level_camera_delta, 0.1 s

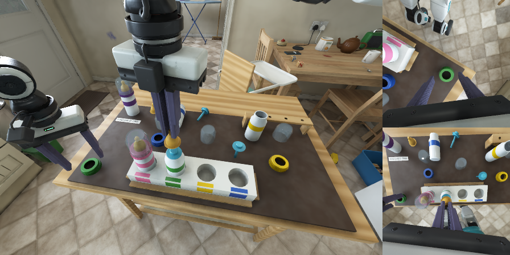R -45 236 223, 0 100 0, 94 0 -33, 10. L -321 386 245, 0 100 0, -86 0 -50, 76. Base. Head 0 46. Camera 1308, 0 72 70, 100 0 0

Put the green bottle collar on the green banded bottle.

R500513500500500500490 L499516501500499500500 B500500500
